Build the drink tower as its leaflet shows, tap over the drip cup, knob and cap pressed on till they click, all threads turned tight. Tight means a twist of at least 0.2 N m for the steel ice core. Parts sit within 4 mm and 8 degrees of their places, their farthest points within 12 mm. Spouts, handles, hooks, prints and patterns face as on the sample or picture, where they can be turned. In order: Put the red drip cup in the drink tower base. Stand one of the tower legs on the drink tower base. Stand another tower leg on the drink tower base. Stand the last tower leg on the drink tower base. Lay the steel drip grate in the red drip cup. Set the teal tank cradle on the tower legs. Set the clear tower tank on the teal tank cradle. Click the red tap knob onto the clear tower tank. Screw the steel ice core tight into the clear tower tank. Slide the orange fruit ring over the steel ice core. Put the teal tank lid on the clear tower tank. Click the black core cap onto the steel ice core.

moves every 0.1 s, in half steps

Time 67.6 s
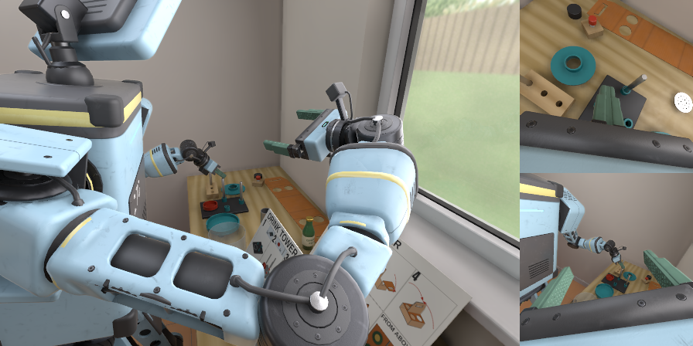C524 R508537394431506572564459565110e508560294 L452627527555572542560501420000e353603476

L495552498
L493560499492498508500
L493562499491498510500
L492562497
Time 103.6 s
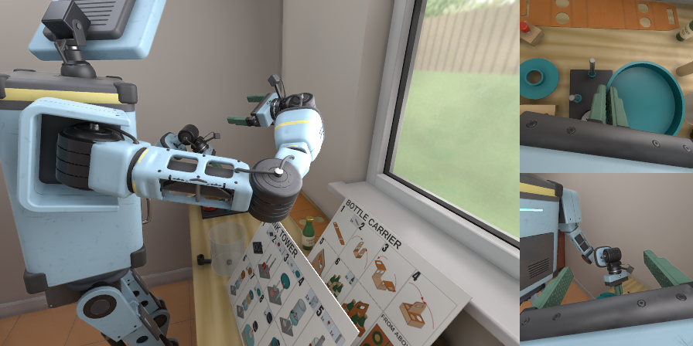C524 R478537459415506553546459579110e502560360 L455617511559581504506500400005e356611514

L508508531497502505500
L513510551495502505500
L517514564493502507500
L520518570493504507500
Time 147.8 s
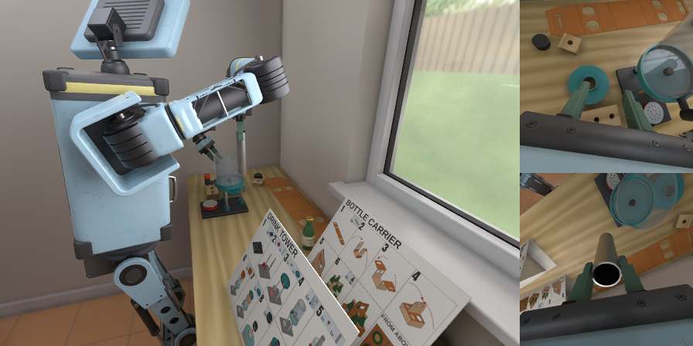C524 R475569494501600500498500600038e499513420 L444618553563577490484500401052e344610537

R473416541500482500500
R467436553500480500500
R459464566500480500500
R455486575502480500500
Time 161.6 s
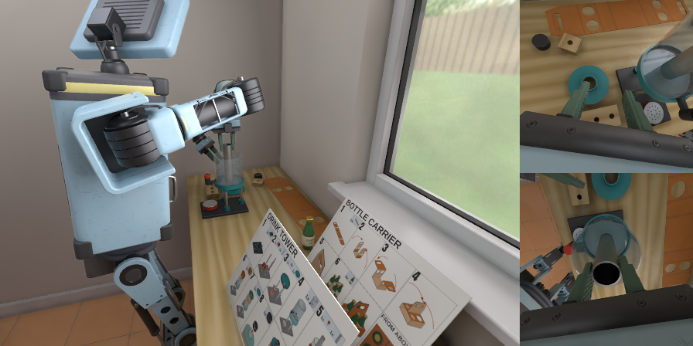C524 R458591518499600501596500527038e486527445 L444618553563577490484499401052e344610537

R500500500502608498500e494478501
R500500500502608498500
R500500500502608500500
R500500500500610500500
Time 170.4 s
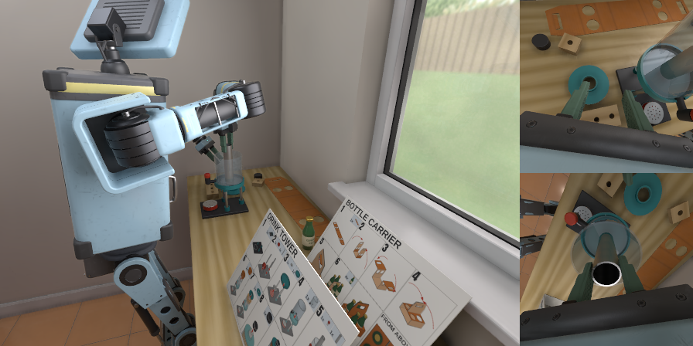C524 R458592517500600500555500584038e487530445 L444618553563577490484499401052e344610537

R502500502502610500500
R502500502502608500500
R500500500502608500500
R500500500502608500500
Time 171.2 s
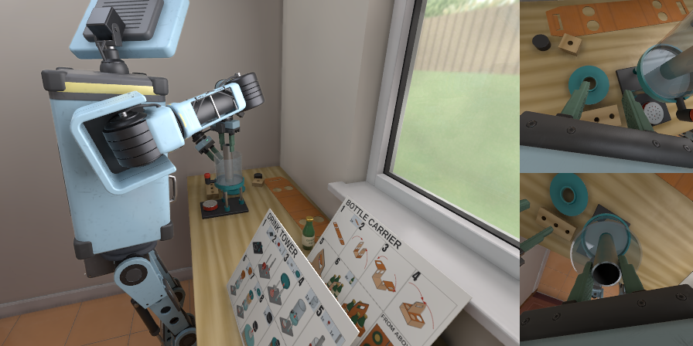C524 R458592517500600500581500441038e485524445 L444618553563577490484500401052e344610537

R500500500500608500500
R500500500500610500500
R500500500500610500500
R500500500500608498500
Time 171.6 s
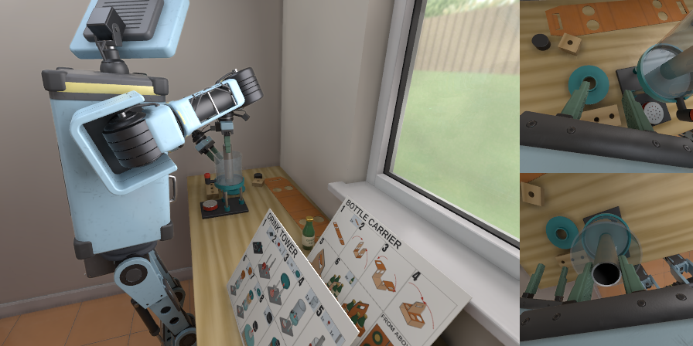C524 R459592517499600500512500401038e484522446 L444618553563577490484499401052e344610537

R500500500500608498500
R500498500500608500500e488474502
R500498500500608500500
R498498500500602500500
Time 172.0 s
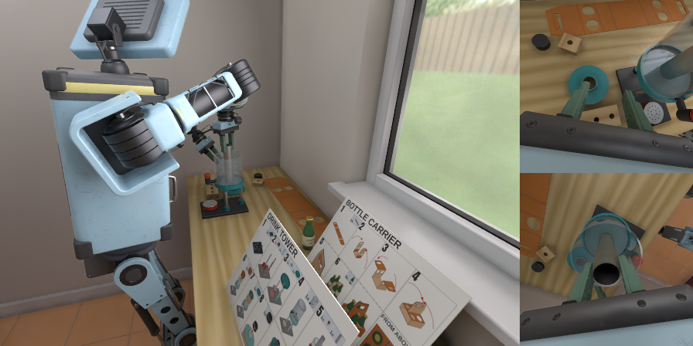C524 R459592517499600500436499423038e481517446 L444618553563577490484499401052e344610537

R500498500500564500500
R500498500500524500500
hold
hold
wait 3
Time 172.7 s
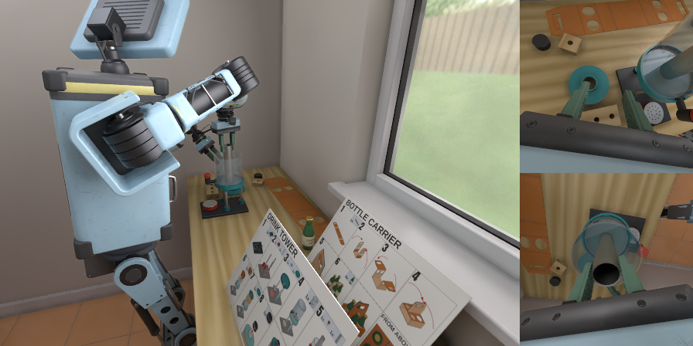C524 R459592517499600500423499436038e480515446 L444618553563577490484499401052e344610537

R500496500
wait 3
R500498500500500500513
hold
hold
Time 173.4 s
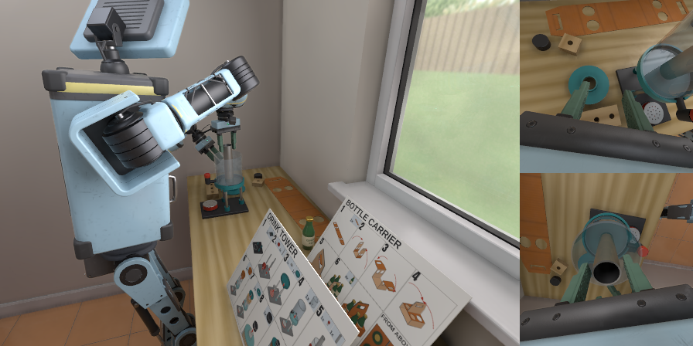C524 R459591517499600500423500436051e480515446 L444618553563577490484500401052e344610537

hold
R500500500500476500500
R500500500500432498500
R500502500500402498500
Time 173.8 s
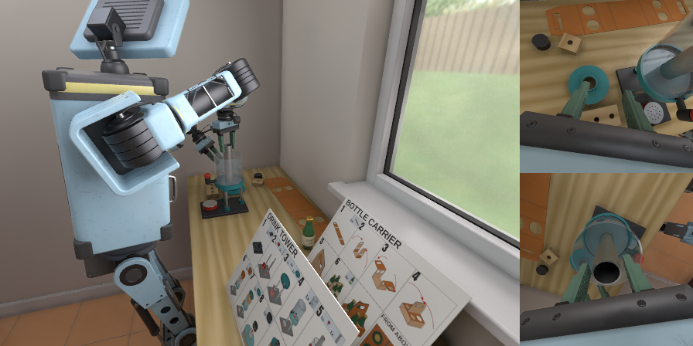C524 R458592517500600500448500415051e481516446 L444618553563577490484499401052e344610537

R500502500500392500500
R500500502500390500500
R500500500500392498500
R498500500500392498500
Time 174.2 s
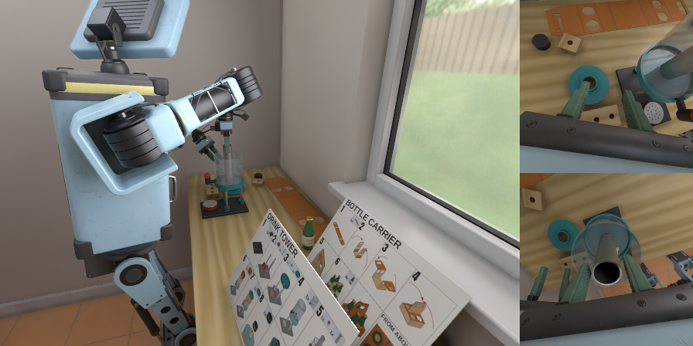C524 R459592517500600500526500403051e483521446 L444618553563577490484499401052e344610537

R500500500498392498500
R500500502498390500500
R500500500500390500500
R500500500500392500500
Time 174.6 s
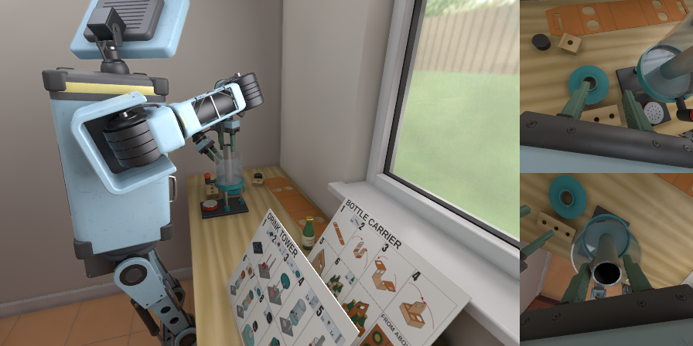C524 R459592518501600500588499453051e485524446 L444618553563577490484499401052e344610537

R498500500500392500500
R498500502500390498500
R500500500500392498500
R500500500500392500500
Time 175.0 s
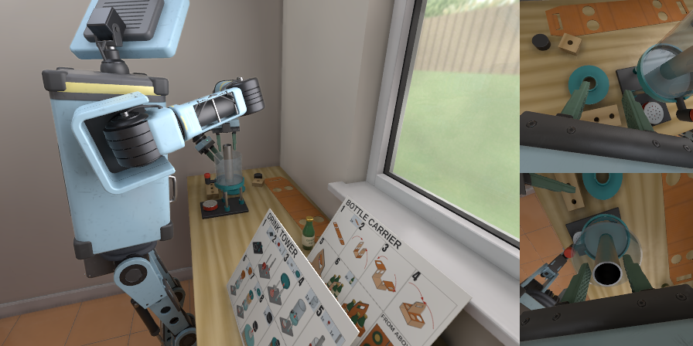C524 R458592518501600500595499533051e485527446 L444618553563577490484499401052e344610537

R500500498500392500500
R500500498500392498500
R500500500498390498500
R500500500498392500500
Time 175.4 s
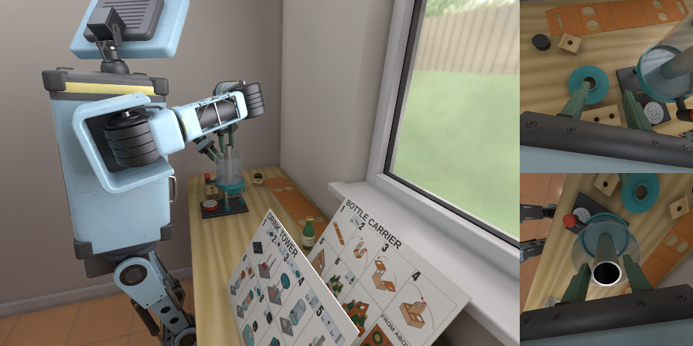C524 R458592518501600501541499591051e486530445 L444618553563577490484499401052e344610537

R498500500500390500500
R500500500500390500500
R500502498500390498500
R500500500500392498500
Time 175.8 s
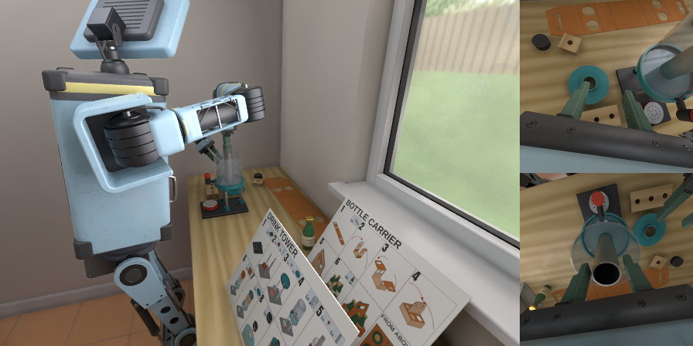C524 R458592517500600501461499592051e487532445 L444618553563577490484499401052e344610537

R500500500498390500500
R500500500498390500500
R500502500500390498500
R502500500500392498500
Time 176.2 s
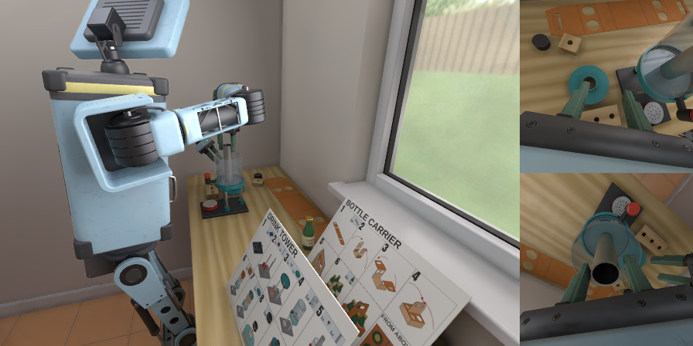C524 R458592517500600501406500535051e487534445 L444618553563577490484499401052e344610537

R502500500500392500500
R500500500500414500500
R500500500500458500500
hold
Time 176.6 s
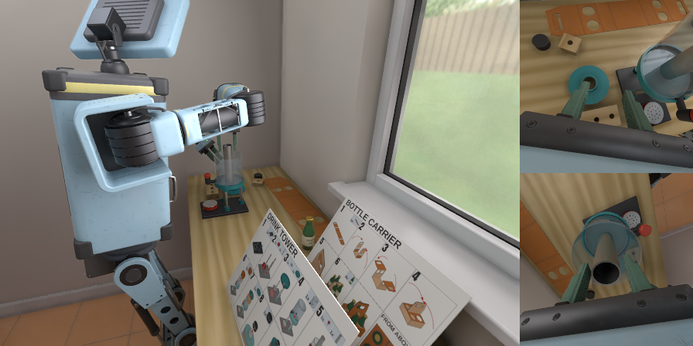C524 R458592517499600501401499486051e487535445 L444618553563577490484499401052e344610537

hold
hold
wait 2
R500502500
hold
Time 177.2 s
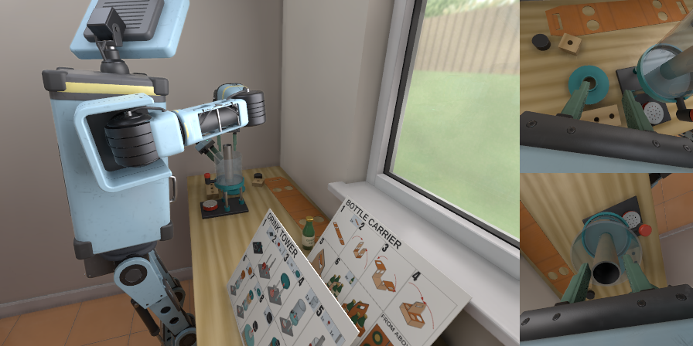C524 R458592517499600501401499487051e487535445 L444618553563577490484499401052e344610537

hold
hold
R500500500500500500460
R500500500500500500460
R500500500500500500460
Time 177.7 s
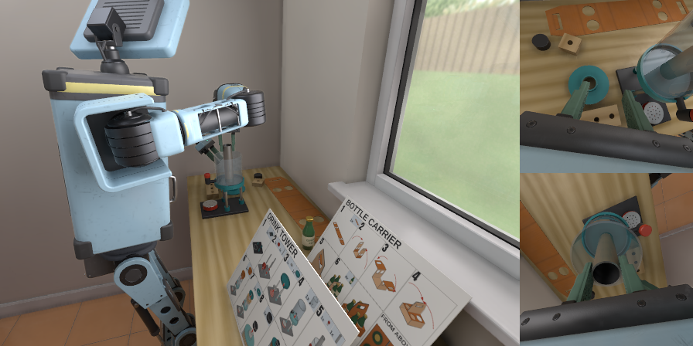C524 R458592517499600501401499487038e487535445 L444618553563577490484499401052e344610537

R500500500500500500490
R500500500500520500490
R500500500500558500490
R500500500500584500500
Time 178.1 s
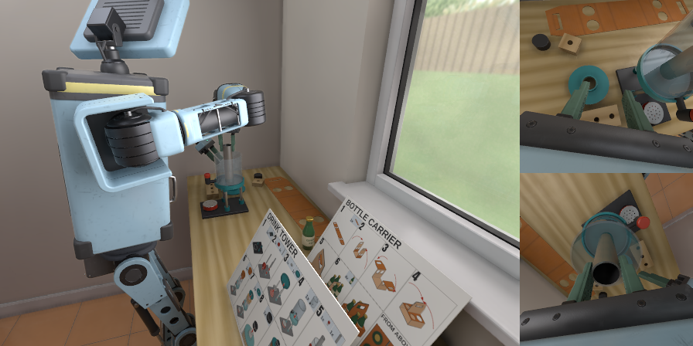C524 R458592517499600501401499515038e487535445 L444618553563577490484499401052e344610537

R500500500500592500500e500488500
R500500500500592502500
R500500500500592502500
R500500500500592502500
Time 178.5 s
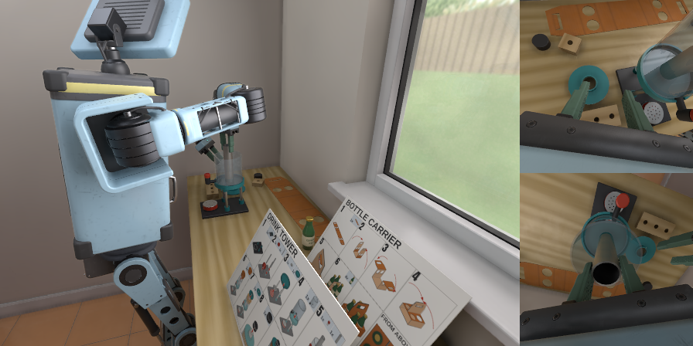C524 R459592517500600501433499574038e487533445 L444618553563577490484499401052e344610537

R498500500502592502500
R498500500502592502500
R500500500502592502500
R500500502502588502500
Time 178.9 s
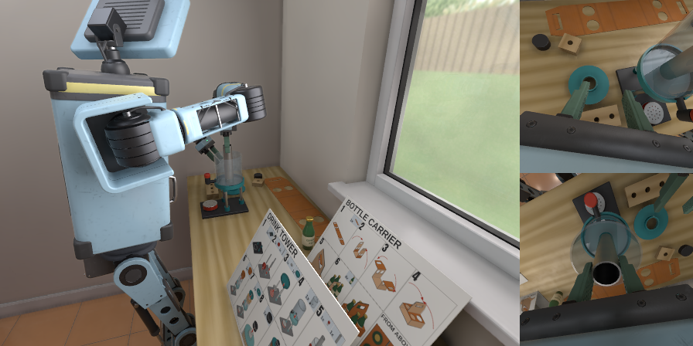C524 R459592517500600501495499600038e487532445 L444618553563577490484499401052e344610537

R500500502502580502500
R500500502502572502500
R500500500502570502500e500488498
R500500500504572499500
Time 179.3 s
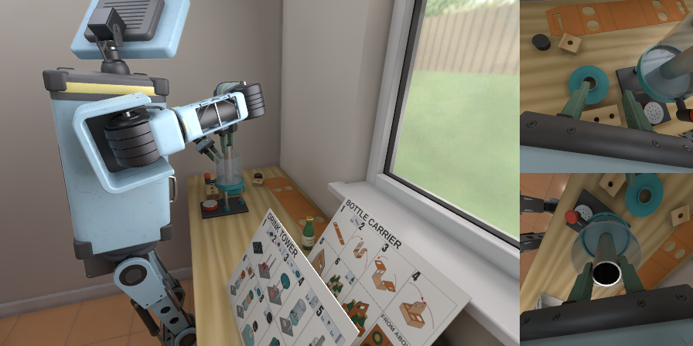C524 R458592517500600500548500587038e487531445 L444618553563577490484500401052e344610537

R500500500502572500500
R500500502502570500500
R500500502502570500500
R500500502502570500500
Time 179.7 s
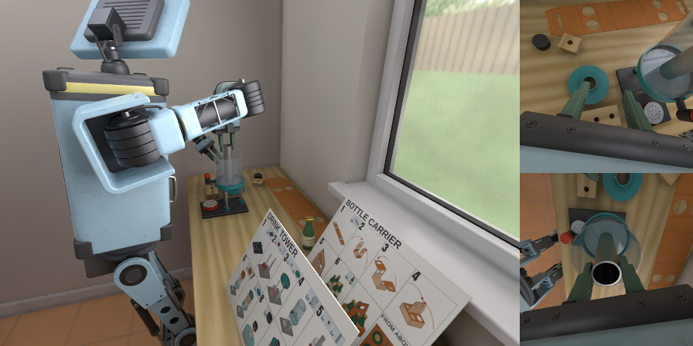C524 R458592517500600500586500551038e486529445 L444618553563577490484499401052e344610537

R500500500502570500500
R500500500502572500500
R502500500502572500500
R500500502502570500500
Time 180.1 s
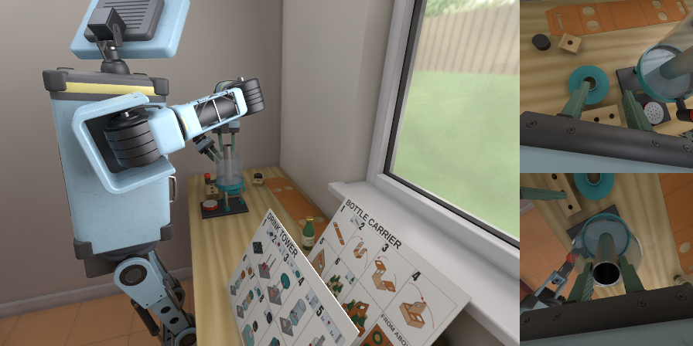C524 R458592517500600500600500500038e486528445 L444618553563577490484499401052e344610537

R500500500502570498500
R500500500502570498500
R502500500502570500500
R502500500500572500500
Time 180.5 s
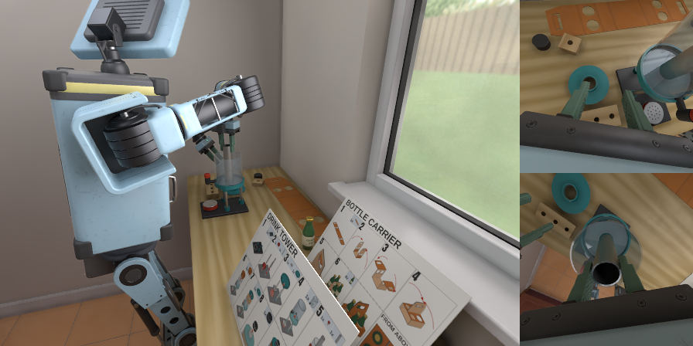C524 R459592517500600500586500449038e485526445 L444618553563577490484499401052e344610537

R500500500500572500500
R500500500500570500500e492482501
R500500500500570500500
R500500500500572500500
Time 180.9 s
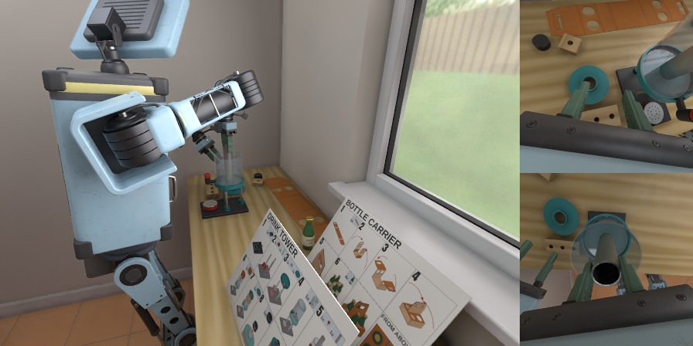C524 R459592517500600500549500413038e484523446 L444618553563577490484500401052e344610537

R500500500500570500500
R500500500500570500500
R500500500500570500500
R500500500500570500500
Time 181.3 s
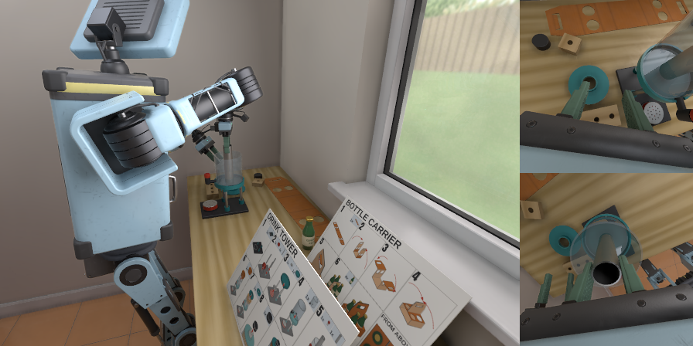C524 R459592517500600500498500400038e483521446 L444618553563577490484499401052e344610537

R500500500500570500500
R500500500502572500500
R500500500502572500500
R500500500500570500500
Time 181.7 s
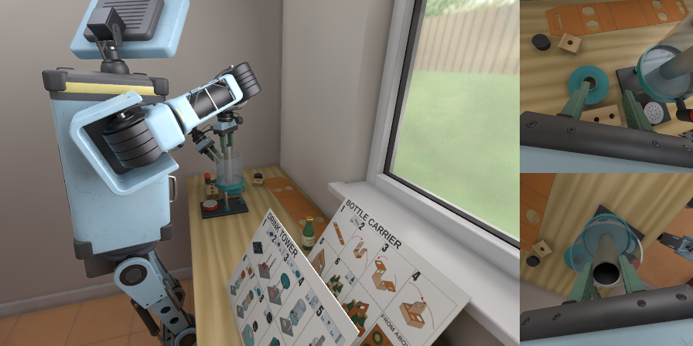C524 R458592517500600500447500415038e482519446 L444618553563577490484499401052e344610537

R500500500500570502500
R500500500502556500500
R500500500502526500500
hold
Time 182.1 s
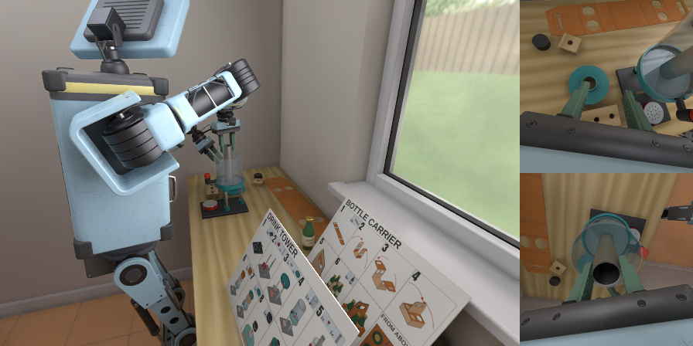C524 R458592517500600500423500436038e481517446 L444618553563577490484499401052e344610537

R500500502500500500500
hold
hold
R500500500502500500512
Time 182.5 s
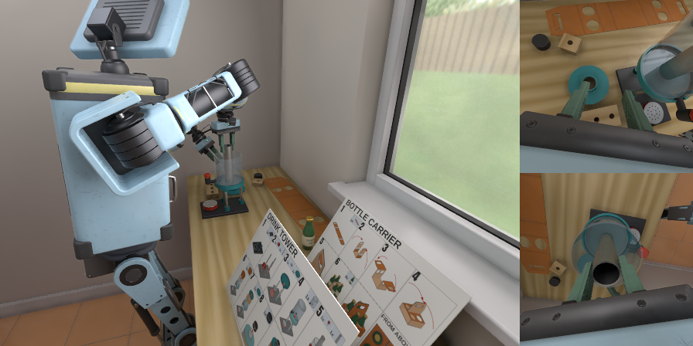C524 R458592517500600500423500436038e481517446 L444618553563577490484499401052e344610537

hold
hold
hold
R500500500500476500500
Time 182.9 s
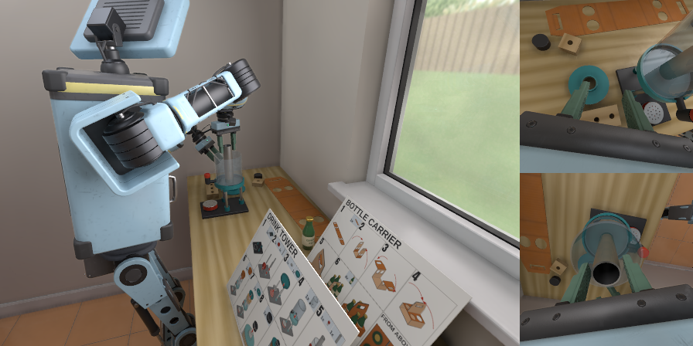C524 R458592517500600500425500434050e481517446 L444618553563577490484499401052e344610537

R500500500500434500500
R500500500498404500500
R500500500498394498500
R500500500500392498500
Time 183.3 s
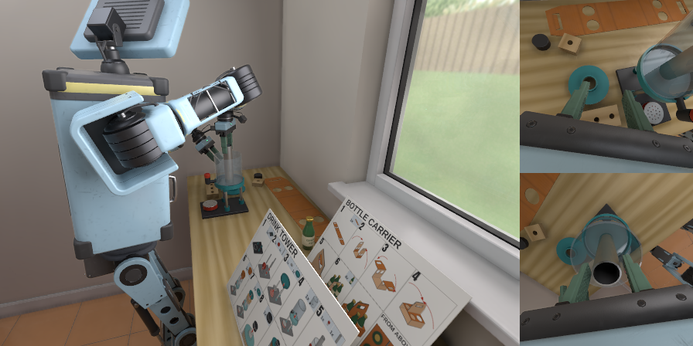C524 R458592517500600500485500401050e483520446 L444618553563577490484499401052e344610537

R500500500500392500500
R500500500500394498500
R500500500500394498500
R500502500500392498500
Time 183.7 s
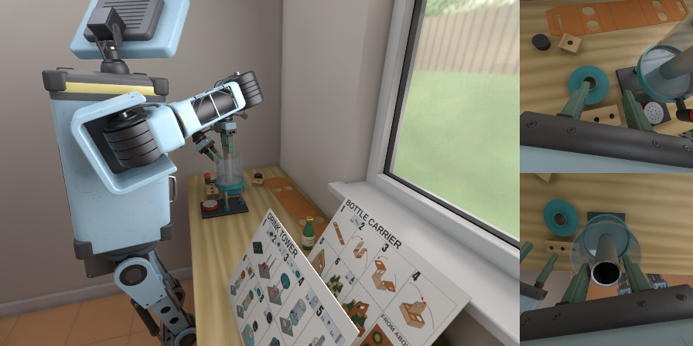C524 R459592517501600500561499421050e484524446 L444618553563577490484499401052e344610537

R500500500500392500500
R500500500498392500500
R500500500498392498500
R500502500500394498500
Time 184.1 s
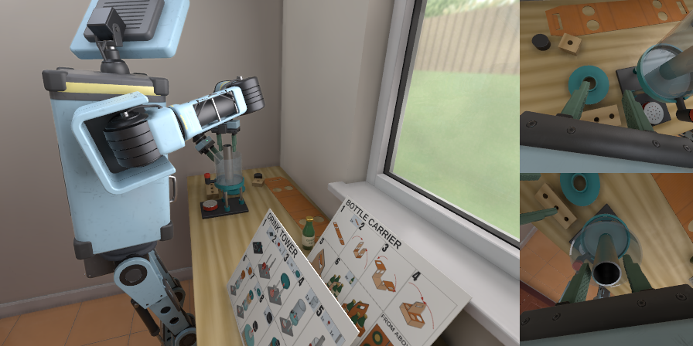C524 R458592517501600500599499489050e485527446 L444618553563577490484499401052e344610537

R500500500500394500500
R500500500500392500500
R500500500500392498500
R498500500500392498500
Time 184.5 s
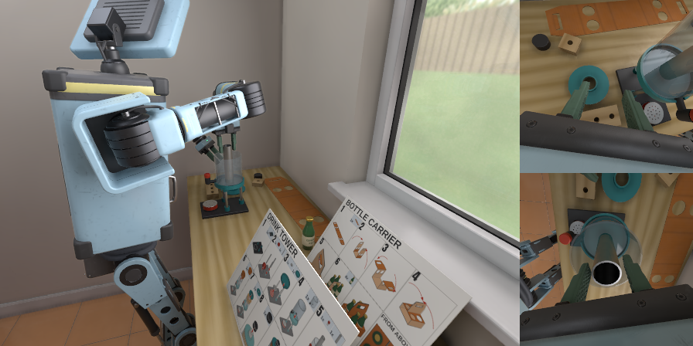C524 R458592517501600501577498564050e487529445 L444618553563577490484499401052e344610537

R500500500498394500500
R500502500498392500500
R500500500500392500500
R500500500500394498500
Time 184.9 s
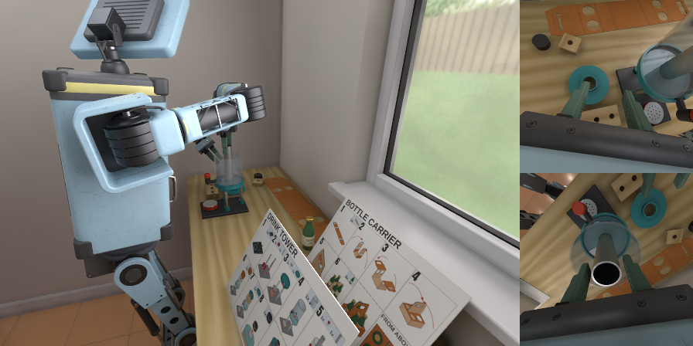C524 R458592517500600502507498600050e487532445 L444618553563577490484499401052e344610537

R500500500500394498500
R498500500500392498500
R500500500500392500500
R500500500498416500500
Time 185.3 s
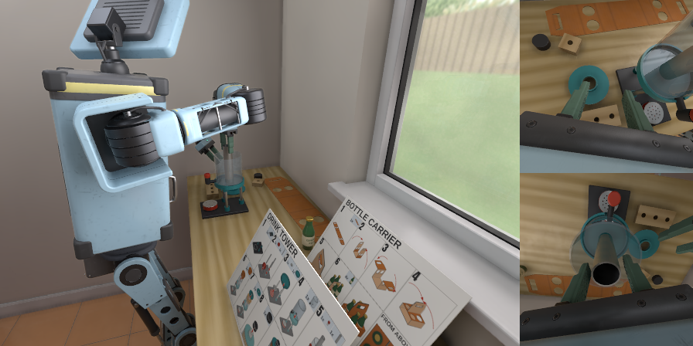C524 R458592517499600501434498575050e488534445 L444618553563577490484499401052e344610537

R500500500500460498500
R500500500
R500500500500500500500
hold
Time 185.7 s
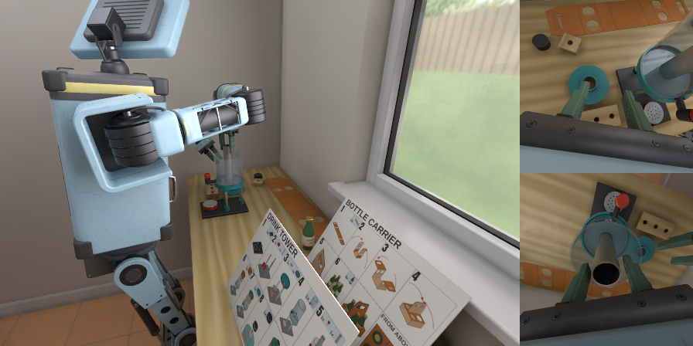C524 R458592517500600501427499569050e488534445 L444618553563577490484499401052e344610537

hold
R500500500500500500460
R500500500500500500460
R500500500500500500460
R500500500500500500462
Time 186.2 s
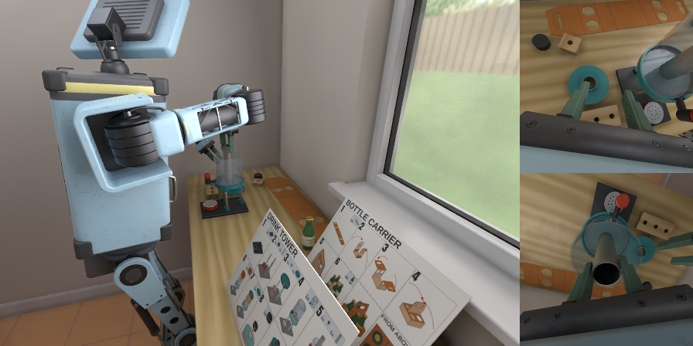C524 R458592517500600501427499569038e487534445 L444618553563577490484499401052e344610537

hold
hold
R500500500500516500500
R500500500500544500500
R500500500500564502500
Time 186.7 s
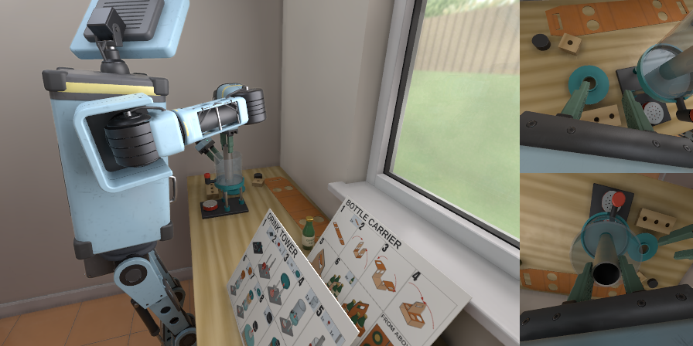C524 R458592517500600501438499579038e487534445 L444618553563577490484499401052e344610537

R500500500500570502500
R500500500502572502500e500488498
R500500500502572500500
R500500500502570500500
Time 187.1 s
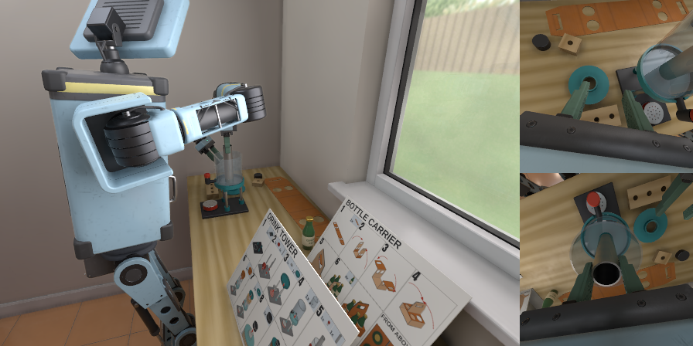C524 R458592517500600501487499599038e487532445 L444618553563577490484500401052e344610537

R500500500502572502500
R500500500502572502500
R500502502502570500500
R500502502502570500500
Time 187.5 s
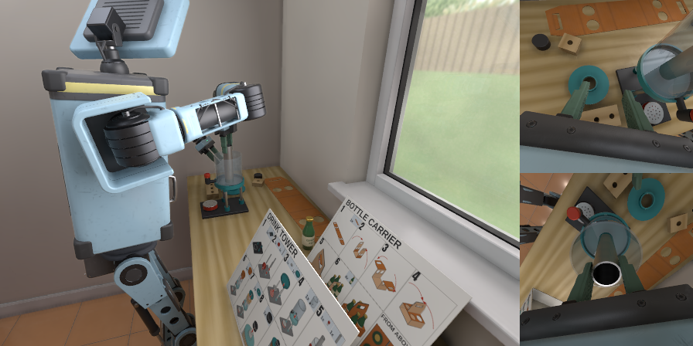C524 R458592517501600501539499592038e487531445 L444618553563577490484499401052e344610537

R500500500502572500500
R500500500502572500500
R500502500502570500500
R500502500502572500500
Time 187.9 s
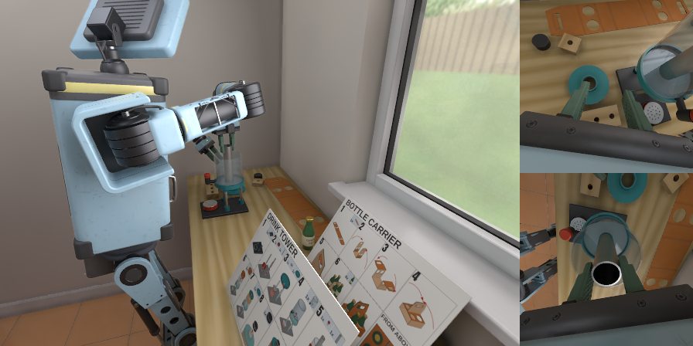C524 R458592517501600500581499559038e486530445 L444618553563577490484499401052e344610537

R502502500502572500500
R502502502502570500500
R500500502502572500500e498486500
R500500500500494500500
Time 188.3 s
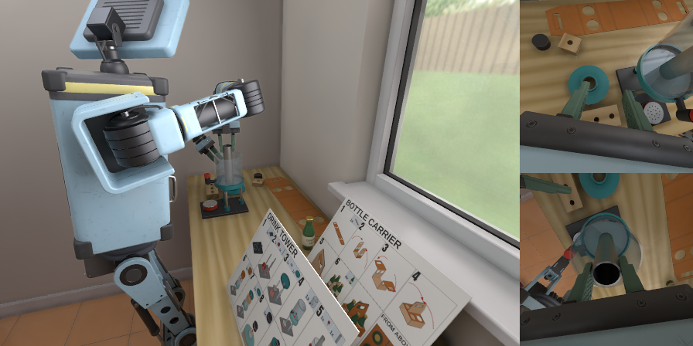C524 R458593517501600500599499510038e486528446 L444618553563577490484499401052e344610537

hold
hold
hold
hold
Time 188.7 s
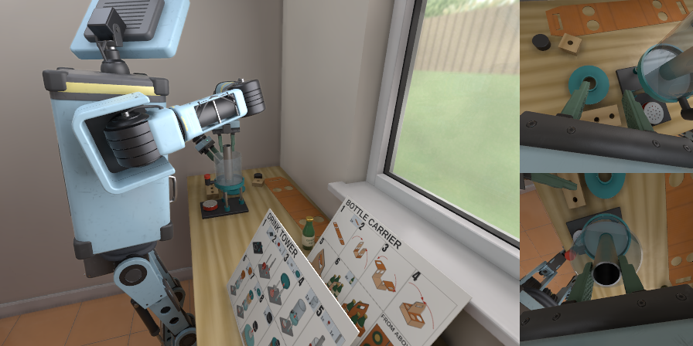C524 R458593517500600500597500526038e486528445 L444618553563577490484500401052e344610537

R502496500500504498500
R502492500502510498500
R500490500502514498500
R500492500500514498500
